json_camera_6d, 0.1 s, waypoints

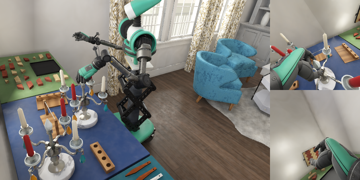R -546 -474 1712, -63 46 -63, -63 -77 8, 14, tips 15 26 124, 15 68 126, 6 43 74, -10 40 66, -22 39 59. L -313 -55 1136, -30 63 71, 82 -22 54, 25, tips 15 -19 124, 15 -74 125, 6 -44 72, -10 -41 62, -22 -40 57. Base. Camera 891, 9 -85 -52
{"right": {"position": [-0.546, -0.474, 1.712], "rotation": [0.447, -0.445, -0.776, -0.634, -0.770, 0.076], "gripper": 0.014, "thumb": [0.015, 0.026, 0.124], "index": [0.015, 0.068, 0.126], "middle": [0.006, 0.043, 0.074], "ring": [-0.010, 0.040, 0.066], "little": [-0.022, 0.039, 0.059]}, "left": {"position": [-0.313, -0.055, 1.136], "rotation": [-0.496, -0.742, 0.451, 0.815, -0.220, 0.536], "gripper": 0.025, "thumb": [0.015, -0.019, 0.124], "index": [0.015, -0.074, 0.125], "middle": [0.006, -0.044, 0.072], "ring": [-0.010, -0.041, 0.062], "little": [-0.022, -0.040, 0.057]}, "base": [0.000, 0.000, 0.000]}

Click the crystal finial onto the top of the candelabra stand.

{"right": {"position": [-0.546, -0.474, 1.712], "rotation": [0.444, -0.445, -0.778, -0.636, -0.768, 0.077], "gripper": 0.015, "thumb": [0.015, 0.027, 0.124], "index": [0.014, 0.067, 0.125], "middle": [0.006, 0.043, 0.075], "ring": [-0.010, 0.040, 0.066], "little": [-0.021, 0.040, 0.059]}, "left": {"position": [-0.305, -0.069, 1.119], "rotation": [-0.499, -0.741, 0.450, 0.814, -0.223, 0.536], "gripper": 0.025, "thumb": [0.015, -0.019, 0.124], "index": [0.015, -0.074, 0.125], "middle": [0.006, -0.043, 0.074], "ring": [-0.010, -0.041, 0.065], "little": [-0.021, -0.040, 0.058]}, "base": [0.000, 0.000, 0.000]}
